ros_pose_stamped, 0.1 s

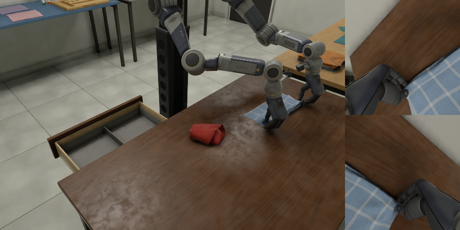R 601 -51 155, -37 1 -93, 93 -1 -37, 5, tips 15 36 125, 21 55 127, 3 57 127, -14 57 124, -31 59 112. L 599 211 155, -37 1 -93, -93 1 37, 3, tips 16 -37 124, 21 -56 127, 4 -54 126, -13 -56 123, -31 -58 112. Base. Camera 1041 -901 835, -64 49 -59, 62 79 -1
right_pose: {position: {x: 0.6013, y: -0.0505, z: 0.1551}, orientation: {x: -0.699, y: -0.690, z: 0.133, w: 0.135}}
right_gripper: {position: 0.0050}
right_thumb: {thumb_x: 0.0154, thumb_y: 0.0359, thumb_z: 0.1246}
right_index: {index_x: 0.0208, index_y: 0.0546, index_z: 0.1268}
right_middle: {middle_x: 0.0034, middle_y: 0.0572, middle_z: 0.1266}
right_ring: {ring_x: -0.0139, ring_y: 0.0573, ring_z: 0.1235}
right_little: {little_x: -0.0306, little_y: 0.0586, little_z: 0.1119}
left_pose: {position: {x: 0.5993, y: 0.2114, z: 0.1550}, orientation: {x: 0.690, y: -0.699, z: -0.136, w: 0.133}}
left_gripper: {position: 0.0033}
left_thumb: {thumb_x: 0.0155, thumb_y: -0.0367, thumb_z: 0.1242}
left_index: {index_x: 0.0213, index_y: -0.0564, index_z: 0.1266}
left_middle: {middle_x: 0.0037, middle_y: -0.0536, middle_z: 0.1257}
left_ring: {ring_x: -0.0134, ring_y: -0.0561, ring_z: 0.1235}
left_little: {little_x: -0.0306, little_y: -0.0585, little_z: 0.1115}
base: {forward: 0.0000, left: 0.0000, turn_left: 0.000}

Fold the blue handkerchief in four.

right_pose: {position: {x: 0.6104, y: -0.0507, z: 0.1603}, orientation: {x: -0.699, y: -0.690, z: 0.133, w: 0.135}}
right_gripper: {position: 0.0630}
right_thumb: {thumb_x: 0.0154, thumb_y: 0.0063, thumb_z: 0.1243}
right_index: {index_x: 0.0208, index_y: 0.0842, index_z: 0.1262}
right_middle: {middle_x: 0.0044, middle_y: 0.0873, middle_z: 0.1256}
right_ring: {ring_x: -0.0144, ring_y: 0.0823, ring_z: 0.1231}
right_little: {little_x: -0.0284, little_y: 0.0849, little_z: 0.1103}
left_pose: {position: {x: 0.6083, y: 0.2117, z: 0.1601}, orientation: {x: 0.690, y: -0.699, z: -0.136, w: 0.133}}
left_gripper: {position: 0.0640}
left_thumb: {thumb_x: 0.0155, thumb_y: -0.0063, thumb_z: 0.1245}
left_index: {index_x: 0.0209, index_y: -0.0869, index_z: 0.1258}
left_middle: {middle_x: 0.0038, middle_y: -0.0873, middle_z: 0.1254}
left_ring: {ring_x: -0.0134, ring_y: -0.0879, ring_z: 0.1219}
left_little: {little_x: -0.0288, little_y: -0.0875, little_z: 0.1100}
base: {forward: 0.0000, left: 0.0001, turn_left: 0.000}
